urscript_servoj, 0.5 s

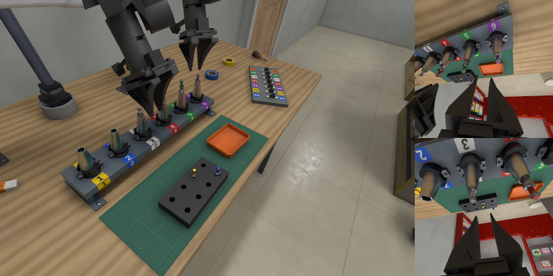R joints 52 33 54 72 117 50, 385 37 158, 55 -3 -83, 6 100 0, 26. L joints 8 -3 93 67 80 -24, 362 243 185, 35 -23 -91, 56 83 1, 26. Camera 686 -269 472, -32 65 -69, 85 52 9
servoj([0.9058, 0.5800, 0.9462, 1.2527, 2.0430, 0.8756]) # right
rq_move(165) # right
servoj([0.1446, -0.0602, 1.6296, 1.1755, 1.3904, -0.4202]) # left
rq_move(168) # left

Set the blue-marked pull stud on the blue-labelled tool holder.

servoj([0.6728, 0.7885, 0.8071, 0.9011, 1.6882, 0.2576]) # right
servoj([0.3267, -0.0445, 1.5826, 1.1938, 1.7510, 0.3334]) # left
